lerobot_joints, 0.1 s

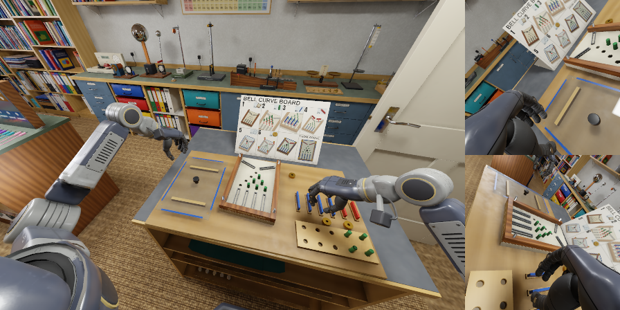R joints 66 64 -69 107 84 -78 -23, 451 -196 112, 4 4 -100, 56 82 6, 24, tips 15 27 124, 24 66 125, 6 67 126, -10 40 66, -21 39 60. L joints 62 72 -58 85 74 -82 -12, 551 333 152, 0 0 -100, -91 42 0, 39, tips 15 -20 124, 21 -74 125, 4 -74 125, -12 -74 122, -28 -76 109. Torso joints 553. Base. Camera 116 18 564, 74 16 -65, 21 -98 0
{"right_j1.pos": 66.4, "right_j2.pos": 63.6, "right_j3.pos": -69.0, "right_j4.pos": 107.5, "right_j5.pos": 84.1, "right_j6.pos": -78.4, "right_j7.pos": -22.7, "right_grip.pos": 25, "right_thumb_x.pos": 14.7, "right_thumb_y.pos": 27.2, "right_thumb_z.pos": 124.2, "right_index_x.pos": 23.9, "right_index_y.pos": 66.0, "right_index_z.pos": 125.2, "right_middle_x.pos": 6.4, "right_middle_y.pos": 66.5, "right_middle_z.pos": 125.5, "right_ring_x.pos": -9.8, "right_ring_y.pos": 39.9, "right_ring_z.pos": 65.9, "right_little_x.pos": -21.2, "right_little_y.pos": 38.9, "right_little_z.pos": 59.6, "left_j1.pos": 61.6, "left_j2.pos": 72.2, "left_j3.pos": -58.4, "left_j4.pos": 84.6, "left_j5.pos": 74.4, "left_j6.pos": -81.6, "left_j7.pos": -11.7, "left_grip.pos": 41, "left_thumb_x.pos": 15.3, "left_thumb_y.pos": -19.7, "left_thumb_z.pos": 124.1, "left_index_x.pos": 20.9, "left_index_y.pos": -73.8, "left_index_z.pos": 125.1, "left_middle_x.pos": 4.1, "left_middle_y.pos": -74.2, "left_middle_z.pos": 125.0, "left_ring_x.pos": -12.4, "left_ring_y.pos": -74.3, "left_ring_z.pos": 121.7, "left_little_x.pos": -27.5, "left_little_y.pos": -76.2, "left_little_z.pos": 109.3, "t1.pos": 553.5, "forward.pos": 0.0, "left.pos": 0.0, "turn_left.pos": 0.0}

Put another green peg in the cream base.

{"right_j1.pos": 74.9, "right_j2.pos": 61.9, "right_j3.pos": -68.7, "right_j4.pos": 106.7, "right_j5.pos": 88.0, "right_j6.pos": -81.9, "right_j7.pos": -31.4, "right_grip.pos": 25, "right_thumb_x.pos": 14.8, "right_thumb_y.pos": 27.0, "right_thumb_z.pos": 124.2, "right_index_x.pos": 24.3, "right_index_y.pos": 66.7, "right_index_z.pos": 125.6, "right_middle_x.pos": 6.3, "right_middle_y.pos": 66.6, "right_middle_z.pos": 125.5, "right_ring_x.pos": -9.9, "right_ring_y.pos": 39.9, "right_ring_z.pos": 65.8, "right_little_x.pos": -20.9, "right_little_y.pos": 38.8, "right_little_z.pos": 59.7, "left_j1.pos": 61.5, "left_j2.pos": 72.3, "left_j3.pos": -58.4, "left_j4.pos": 84.6, "left_j5.pos": 74.4, "left_j6.pos": -81.7, "left_j7.pos": -11.6, "left_grip.pos": 41, "left_thumb_x.pos": 14.8, "left_thumb_y.pos": -19.4, "left_thumb_z.pos": 123.6, "left_index_x.pos": 20.9, "left_index_y.pos": -74.0, "left_index_z.pos": 125.1, "left_middle_x.pos": 4.1, "left_middle_y.pos": -74.0, "left_middle_z.pos": 125.4, "left_ring_x.pos": -12.4, "left_ring_y.pos": -74.1, "left_ring_z.pos": 121.7, "left_little_x.pos": -27.5, "left_little_y.pos": -76.8, "left_little_z.pos": 109.3, "t1.pos": 552.9, "forward.pos": -0.2, "left.pos": -0.1, "turn_left.pos": 0.0}
